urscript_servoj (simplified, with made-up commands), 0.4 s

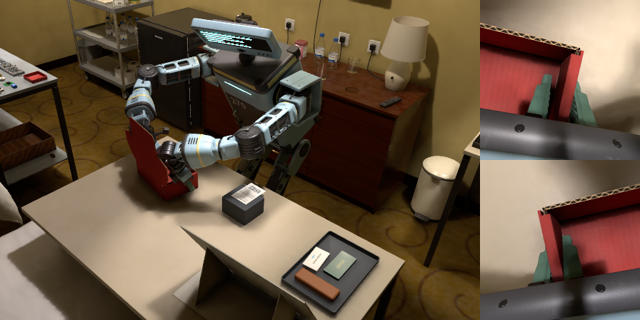R joints 115 24 -106 78 -68 85 -124, 486 -126 24, -41 4 -91, 9 100 0, 9. L joints 111 16 -101 69 106 -92 47, 506 97 23, -39 3 -92, 8 100 -1, 23. Torso joints 396. Base. Camera 1335 1268 1109, -57 -60 -56, -74 67 3
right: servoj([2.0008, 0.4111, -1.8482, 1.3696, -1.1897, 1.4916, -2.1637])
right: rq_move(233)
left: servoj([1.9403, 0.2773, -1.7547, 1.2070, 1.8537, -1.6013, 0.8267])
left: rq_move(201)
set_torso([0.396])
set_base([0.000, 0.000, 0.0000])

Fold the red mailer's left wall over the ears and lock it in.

right: servoj([1.9792, 0.3957, -1.8499, 1.3262, -1.1635, 1.5179, -2.1937])
right: rq_move(240)
left: servoj([1.9259, 0.2025, -1.8066, 1.0983, 1.8424, -1.6880, 0.8371])
left: rq_move(195)
set_torso([0.395])
set_base([0.000, 0.000, 0.0002])
